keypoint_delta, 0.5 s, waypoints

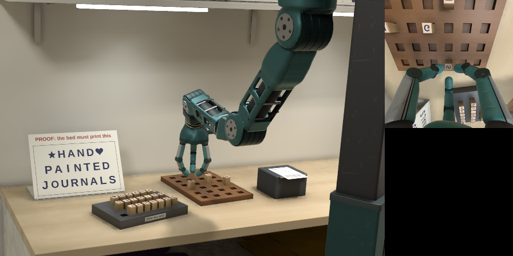R 29 573 1936, 1 100 0, -1 0 -100, 25, tips 0 -21 153, 18 10 152, -18 10 153. Base. Camera 649, 1 22 98, 100 -5 0

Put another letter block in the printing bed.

R500532501497501505496501496t500500500i500500500m500500500 B500500500
